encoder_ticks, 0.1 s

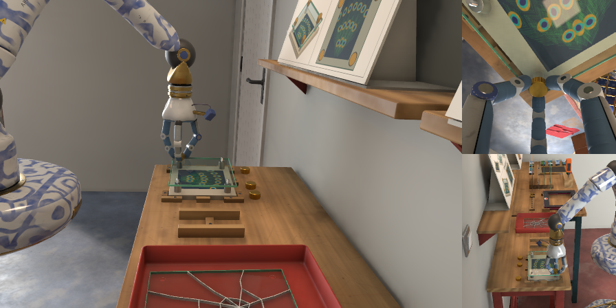R joints -58 30 -33 108 21 48 168, 434 234 52, 0 0 -100, -90 -44 0, 21, tips 0 -19 146, 16 9 146, -16 9 147. Torso joints 498. Base. Camera 462 -717 342, 11 95 -29, 99 -10 6
1386,2393,1673,3274,2292,2595,3957,21,0,-19,146,16,9,146,-16,9,147,498,0,0,2048

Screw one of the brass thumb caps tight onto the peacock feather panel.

1396,2388,1687,3273,2281,2593,3887,23,0,-21,146,18,10,146,-17,10,147,498,0,0,2048
